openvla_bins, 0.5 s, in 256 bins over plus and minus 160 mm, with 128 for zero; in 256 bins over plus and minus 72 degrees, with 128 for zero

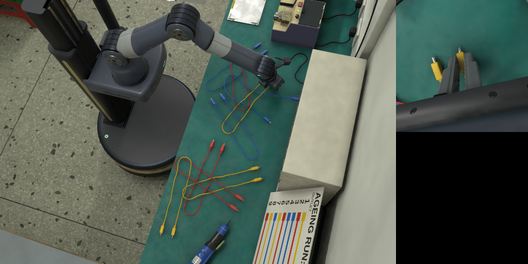R 308 -202 1637, 33 13 93, 69 65 -33, 11. Base. Camera 2248, -11 -36 -92

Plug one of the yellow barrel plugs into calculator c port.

128 121 114 129 129 130 0 128 128 128
